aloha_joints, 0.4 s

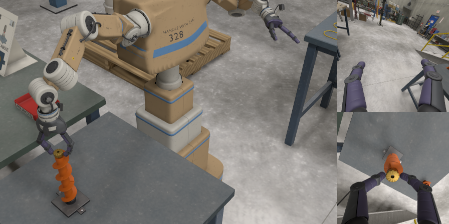R joints -18 125 -41 58 -46 59 45, 189 -753 255, 0 0 -100, 86 51 0, 33, tips 0 -25 146, 0 24 146. L joints -5 50 27 143 -56 -21 -163, 421 294 298, 86 -42 -29, -31 -88 36, 126, tips 0 75 146, 0 -74 147. Torso joints 505. Base. Camera 1057 -1205 1162, -51 58 -63, 75 66 -1
[-0.088, 0.872, 0.474, 2.491, -0.986, -0.359, -2.852, 1.00, 0.000, 0.075, 0.146, 0.000, -0.074, 0.147, -0.316, 2.178, -0.709, 1.007, -0.807, 1.032, 0.786, 0.26, 0.000, -0.025, 0.146, 0.000, 0.024, 0.146, 0.505, 0.000, 0.000, 0.000]

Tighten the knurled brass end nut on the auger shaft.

[-0.087, 0.872, 0.474, 2.491, -0.986, -0.359, -2.851, 1.00, 0.000, 0.075, 0.146, 0.000, -0.074, 0.147, -0.314, 2.246, -0.888, 1.112, -0.438, 1.061, 0.092, 0.28, 0.000, -0.026, 0.146, 0.000, 0.026, 0.146, 0.505, 0.000, 0.000, 0.000]
